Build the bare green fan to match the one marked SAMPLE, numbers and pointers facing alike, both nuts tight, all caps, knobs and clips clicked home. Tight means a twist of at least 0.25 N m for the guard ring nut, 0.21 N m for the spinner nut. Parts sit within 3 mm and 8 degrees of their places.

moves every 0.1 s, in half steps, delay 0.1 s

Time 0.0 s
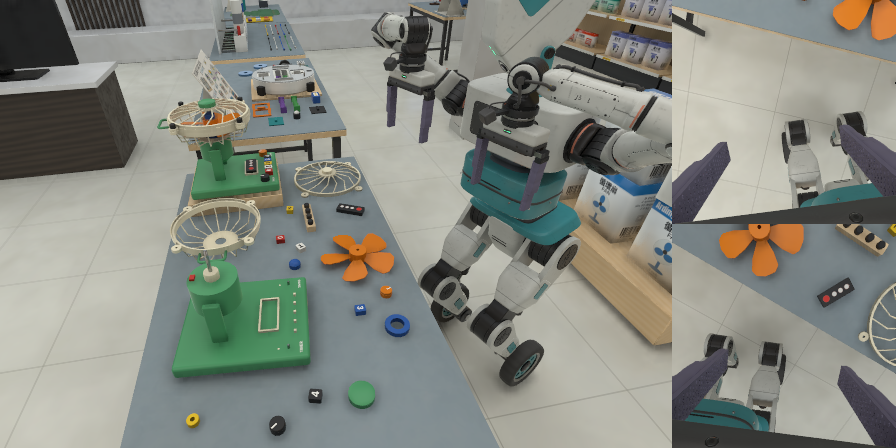C536 R545615516500600500447500585128e536561590 L589624446500600500447500585128e648570401

hold
R500496500 L500496500
R500486500e500486500 L500486500e500486500
R500472500e500470500 L500472500e500470500
R500460500e500460500 L500460500e500460500
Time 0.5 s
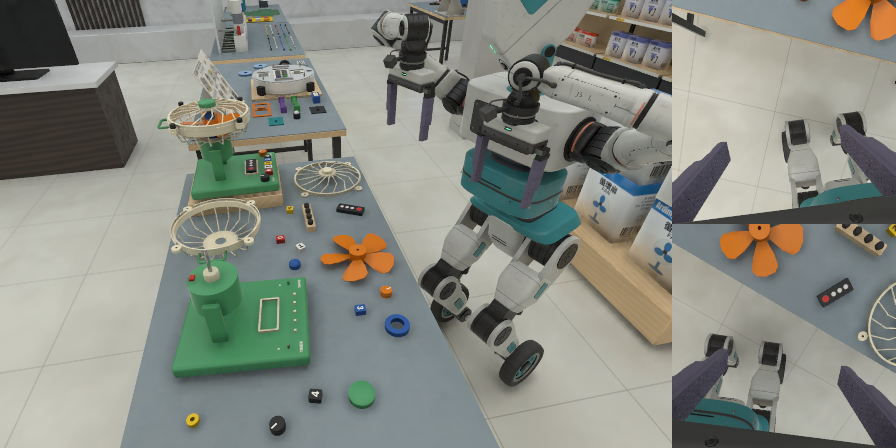C536 R544612516500600500447500585128e537560590 L589621446500600500447500585128e647569401

R500452500e502458499 L500452500e500456500
R500448500e502456499 L500448500e500456503
R500454500e502458499 L500454500e500458500
R500460500e500460500 L500460500e500460500
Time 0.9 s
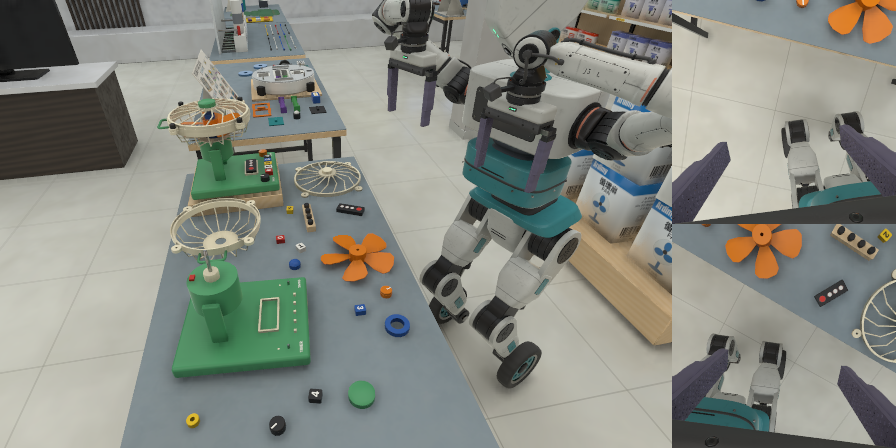C536 R544601516500600500447500585128e537548590 L589610446500600500447500585128e648557402

R500462500e500460500 L500462500e500460500
R500462500e500460500 L500462500e500460500
R500462500e500460500 L500462500e500460500
R500462500e500460500 L500460500e500460500
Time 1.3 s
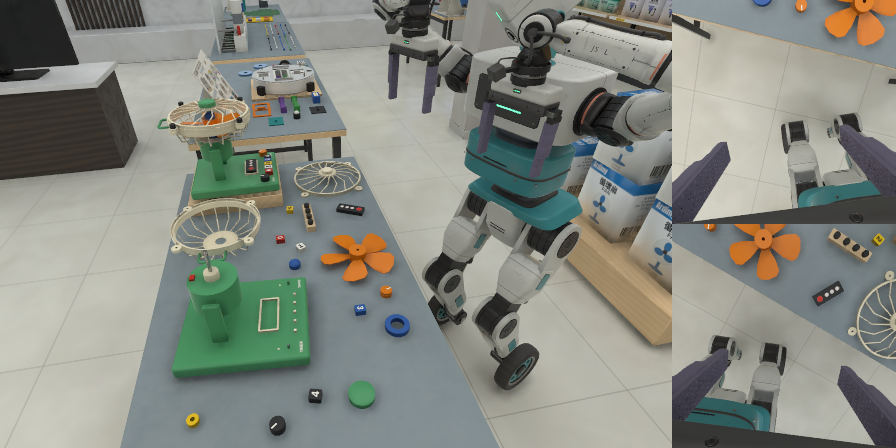C536 R545593516500600500447500585128e537541590 L589602446500600500447500585128e648551402

R500462500e500462500 L500460500e500460500
R500462500e500462500 L500462500e500462500
R500462500e498462501 L500464500e499462498
R500470500e498462501 L500470500e500462497
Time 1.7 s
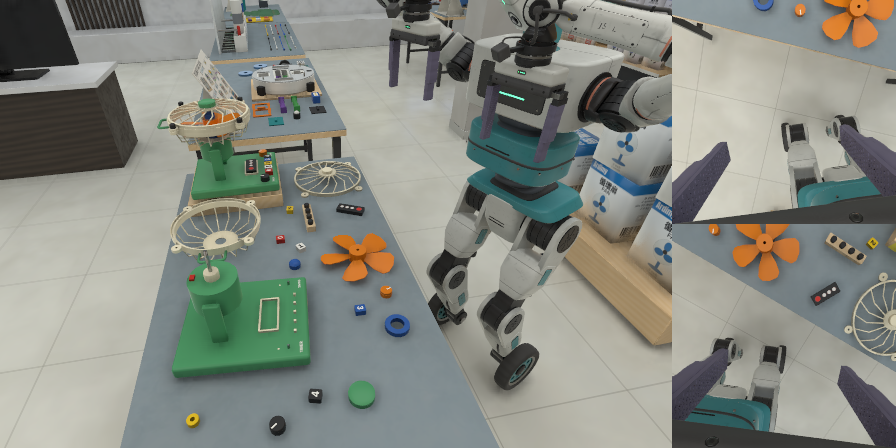C536 R545583516500600500447500585128e537530590 L589592446500600500447500585128e647540402

R500484500e498474501 L500482500e500474497
hold
hold
R500498500 L500500500
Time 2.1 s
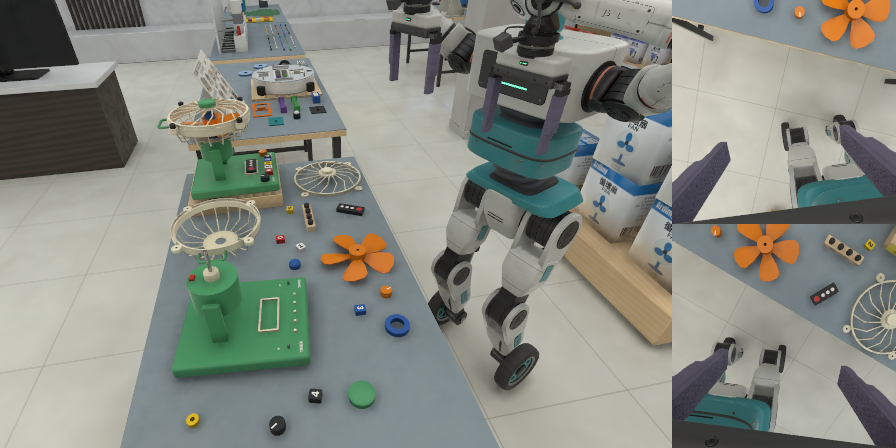C536 R544582516500600500447500585128e536527590 L589590446500600500447500585128e648537401

hold
hold
B500500503
B500500513
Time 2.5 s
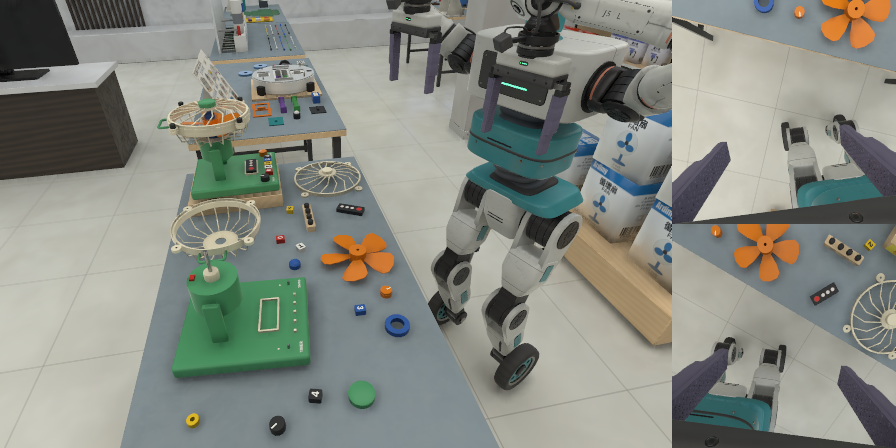C536 R545581516500600500446500584128e536527590 L589590446500600500446500584128e648537401

B500500527
R500500497 B500500542
B500500554
L502500499 B500500563
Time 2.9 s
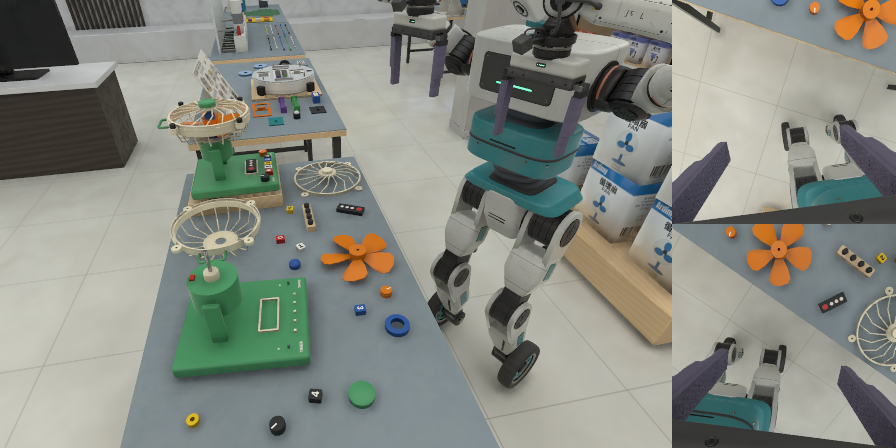C536 R546581505500600500437500577128e529527577 L599590441500600500437500577128e662537403

B500500569
L502500499 B500500571
R502498499 B500500568
B500500562
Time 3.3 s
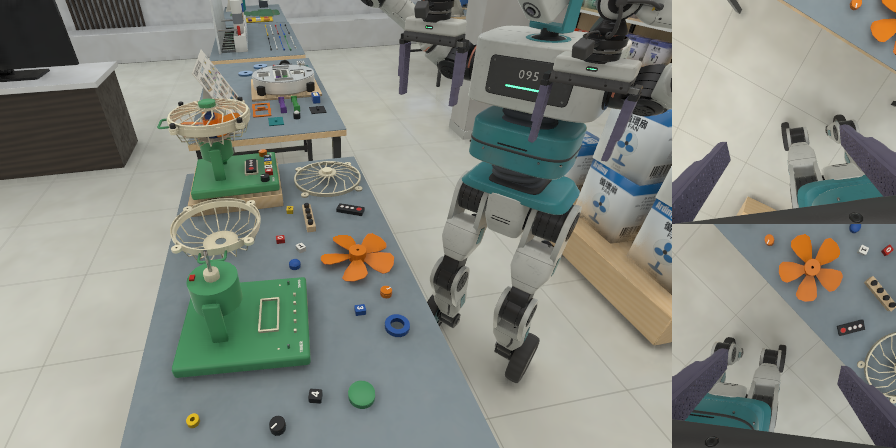C536 R553581486500600500422500562128e521527553 L618590434500600500422500562128e688537411

B500500553
B500500542
R498500501 B500500528
L498500501 B500500513
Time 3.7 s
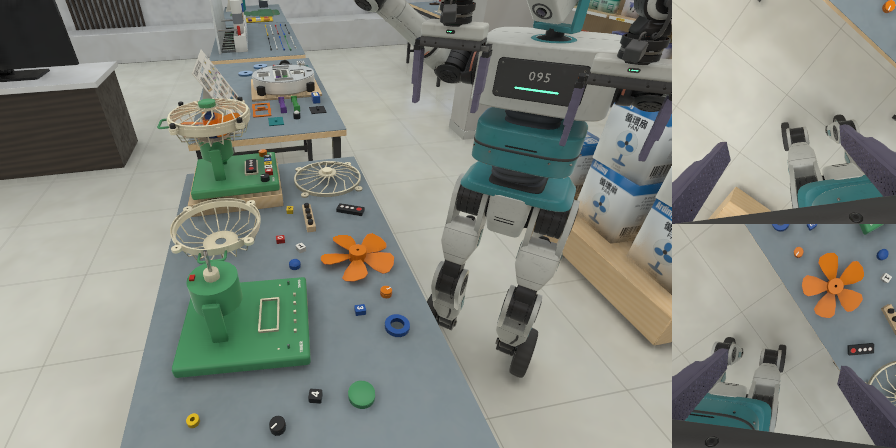C536 R559581476500600500415500552128e519527539 L629590433500600500415500552128e701537418

R497502502 B505500500
B515500491
L496500498 B528500485
B540499480
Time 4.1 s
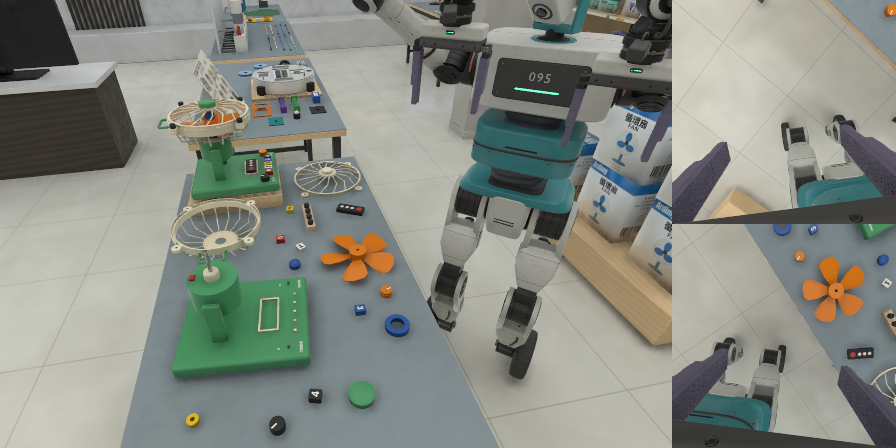C536 R555581472500600500415500553128e515527534 L625590428500600500415500553128e697537413

B549499475
R497500500 B556498471
B561498468
B563498467
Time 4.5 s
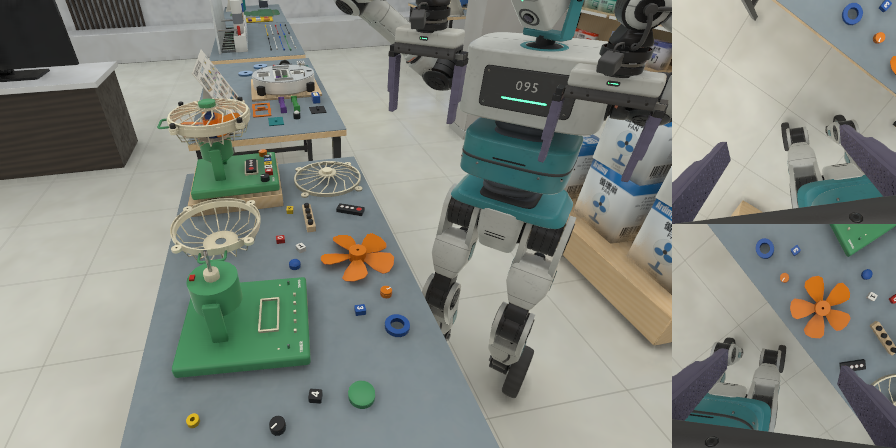C536 R537581459500600500420500560128e503527525 L603590409500600500420500560128e674537388

B562498467
B558498469
B553499472
B545499477
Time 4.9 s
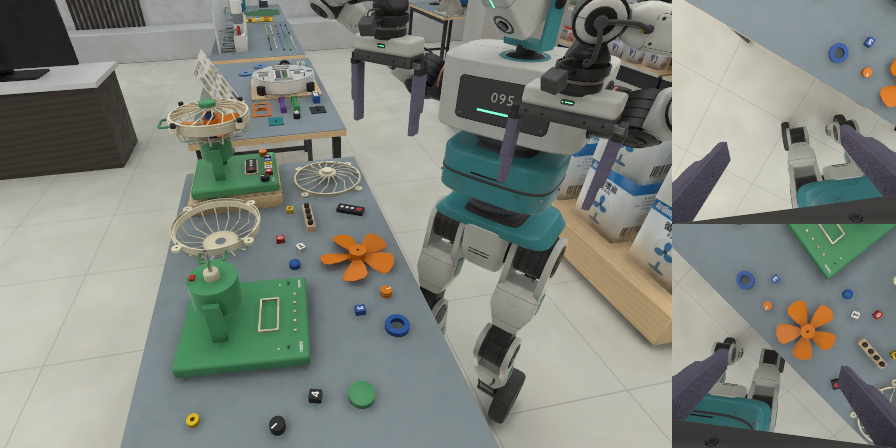C536 R516581447500600500426500568128e490527516 L578590391500600500426500568128e646537363

B535499482
B523500487
B511500494
hold
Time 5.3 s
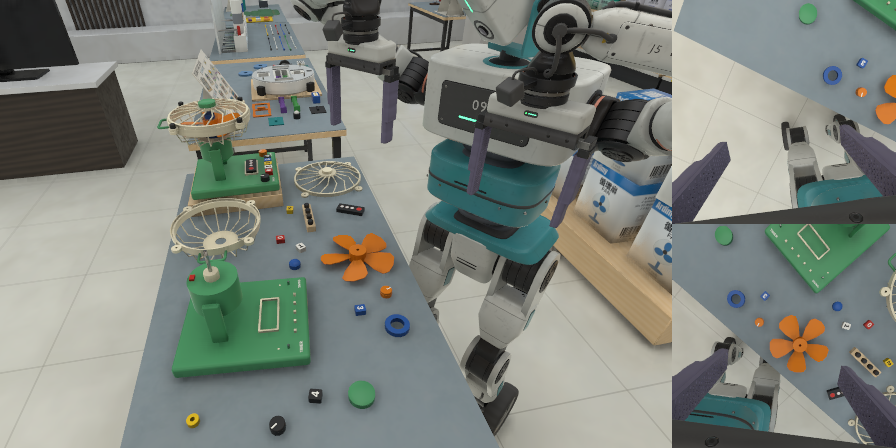C536 R507582442500600500429500571128e483527512 L566590384500600500429500570128e634537353

hold
hold
hold
R485526511500512500460 L511528485500506500500
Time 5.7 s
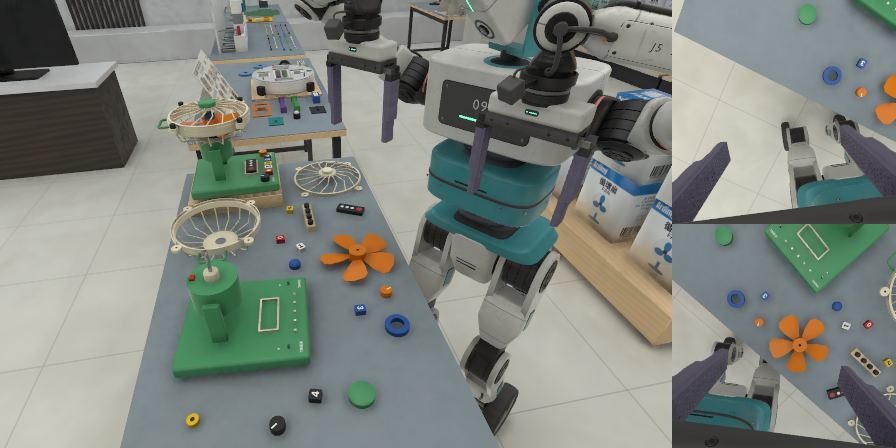C536 R508581443500600500429500570128e484527513 L567590384500600500429500570128e634537354

R469552525500526500460 L523558471500514500500
R453574534500544500460 L534582458500522500500
R445586540500558500460e482546557 L538596450500528500500
R441594545500564500460e486550559 L540604446500532500500
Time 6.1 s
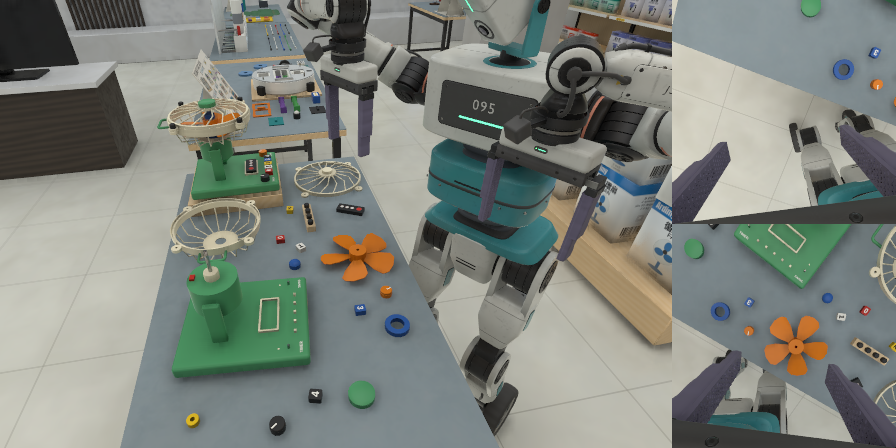C536 R498597450500600500454500589088e479536522 L573607375500600500441500581128e643549349

R441594545500564500460e488554558 L543604447500534500500
R441594545500564500460 L543602447500532500500
R441594545501564502481 L539600449497530500500e554552506
R441596545501564502500e494576549 L531584460497524500500e536532506
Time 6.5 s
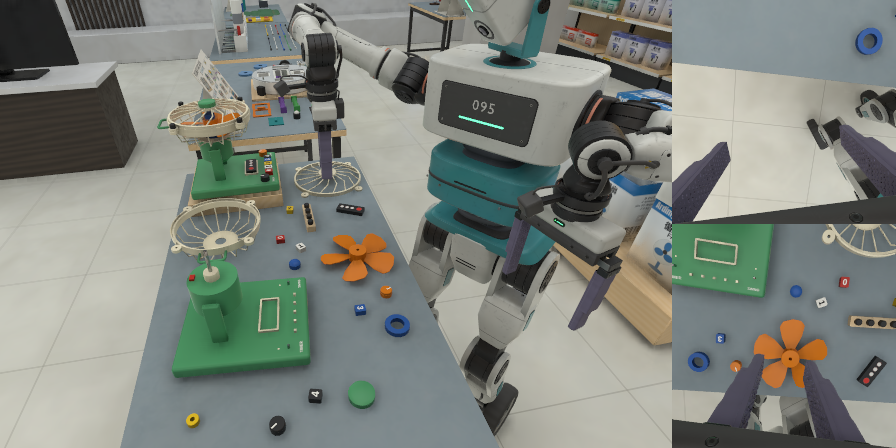C536 R486618460501600500502500600046e477549535 L582630364500600501463499593128e656563349

R441596545501564502500e495586548 L521564475498516501500
R441594545500564500500e504578546 L511534487498508501500
R441594545500566503500e512562543 L504510495
R441594545500566503500 L502500499499500498500
